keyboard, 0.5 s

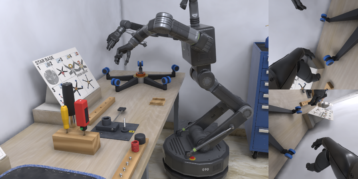R -204 327 2037, -53 82 19, -32 2 -95, 58, tips 15 10 125, 24 83 125, 6 84 125, -10 41 66, -21 39 60. L -104 381 1703, -30 87 -39, 78 0 -62, 58, tips 15 -10 124, 24 -83 125, 6 -84 125, -10 -40 66, -22 -39 60. Base. Camera 591, -1 32 95, 100 4 0

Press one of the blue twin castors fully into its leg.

esc
